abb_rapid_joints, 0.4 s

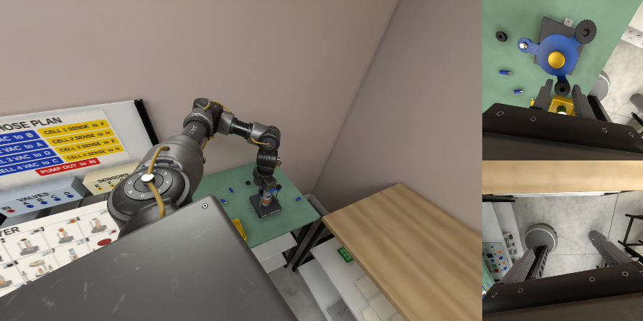R joints -21 130 23 112 -72 32 133, 421 -472 1320, 0 0 -100, 0 -100 0, 110. L joints 84 59 -103 108 -73 -8 132, 445 410 1029, 0 0 -100, -10 -100 0, 36. Torso joints 930. Head 56 41. Camera 97 70 1634, 42 63 -65, 83 -56 0
T_ROB_R: MoveAbsJ [-21.1,129.7,23.2,111.9,-71.6,32.4,132.8], vmax, fine, tool0;
T_ROB_R: g_MoveTo 110.0;
T_ROB_L: MoveAbsJ [83.9,59.0,-103.2,107.7,-73.4,-8.5,132.4], vmax, fine, tool0;
T_ROB_L: g_MoveTo 36.3;
Set_torso [929.5];
Set_head [56.1,40.8];

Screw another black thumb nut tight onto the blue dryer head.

T_ROB_L: MoveAbsJ [82.9,59.1,-101.6,107.6,-74.2,-8.8,146.8], vmax, fine, tool0;
T_ROB_L: g_MoveTo 0.3;
